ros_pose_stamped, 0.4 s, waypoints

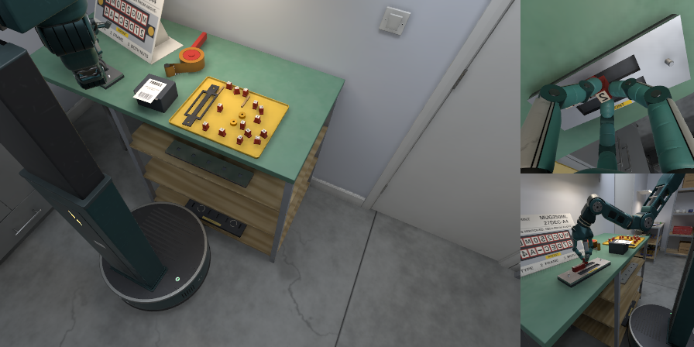R 401 401 966, -2 -1 -100, -93 -38 2, 14, tips 0 -17 153, 9 5 150, -16 9 153. Base. Camera -354 -683 1836, 52 21 -82, 44 -90 5
pose: {position: {x: 0.4014, y: 0.4015, z: 0.9656}, orientation: {x: 0.830, y: -0.558, z: -0.004, w: 0.008}}
gripper: {position: 0.0140}
thumb: {thumb_x: 0.0000, thumb_y: -0.0167, thumb_z: 0.1530}
index: {index_x: 0.0095, index_y: 0.0055, index_z: 0.1498}
middle: {middle_x: -0.0158, middle_y: 0.0091, middle_z: 0.1526}
base: {forward: 0.0000, left: 0.0000, turn_left: 0.000}

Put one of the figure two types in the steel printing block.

pose: {position: {x: 0.4014, y: 0.4016, z: 0.9479}, orientation: {x: 0.830, y: -0.558, z: -0.004, w: 0.008}}
gripper: {position: 0.0003}
thumb: {thumb_x: 0.0000, thumb_y: -0.0124, thumb_z: 0.1505}
index: {index_x: 0.0091, index_y: 0.0056, index_z: 0.1496}
middle: {middle_x: -0.0097, middle_y: 0.0056, middle_z: 0.1496}
